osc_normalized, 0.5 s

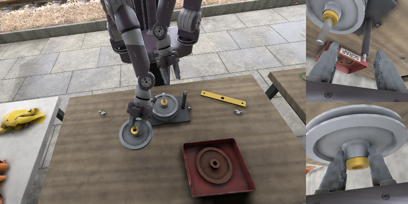R 568 -143 134, 54 -34 -77, 53 85 -1, 37. L 349 54 192, 47 18 -86, -44 90 -6, 58. Base. Camera 854 -45 716, -59 -1 -81, 9 99 -8

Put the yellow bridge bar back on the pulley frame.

[-0.362, 0.322, 0.300, 0.007, -0.001, 0.141, 0.44, 0.039, 0.716, -0.117, -0.182, 0.240, 0.310, -0.22, 0.000, 0.000, 0.000]
